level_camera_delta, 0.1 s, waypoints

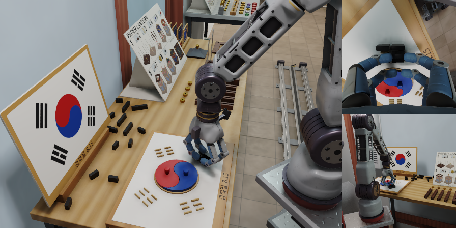R 98 625 682, 0 100 0, 67 0 -74, 21, tips 18 -20 131, 18 17 131, -18 11 128, -18 -12 128. Base. Camera 666, 0 57 82, 100 0 0

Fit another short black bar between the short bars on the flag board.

R500510500500500500486t500505498i500494497m500500500r500500500 B500500500
